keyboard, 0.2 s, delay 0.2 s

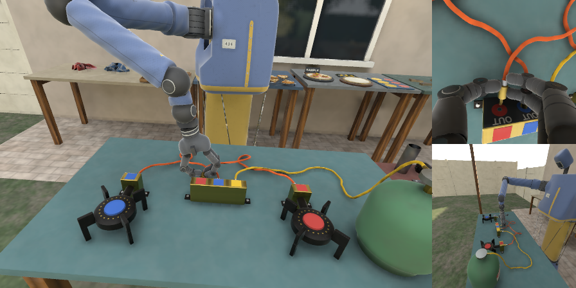R -23 532 662, 26 97 0, 97 -26 1, 7, tips 0 -16 157, 15 13 160, -15 15 160. Base. Camera 575, 2 51 86, 100 -4 0

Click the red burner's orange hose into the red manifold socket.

> x7
